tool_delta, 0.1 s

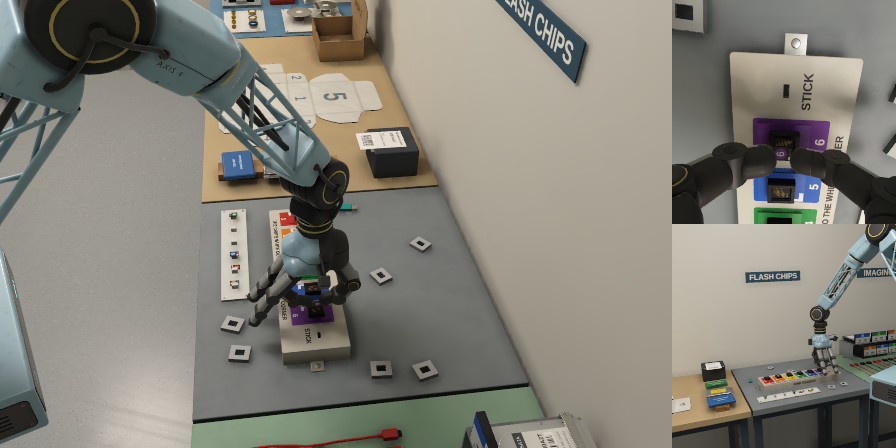R -28 837 819, 0 100 0, -99 0 -13, 11, tips 0 -19 158, 30 111 168, 0 15 160, -30 111 168. Camera 899, 1 62 78, 100 -1 0

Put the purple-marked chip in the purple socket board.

R500500509500500500489t500501499i500501499m500498499r500503498
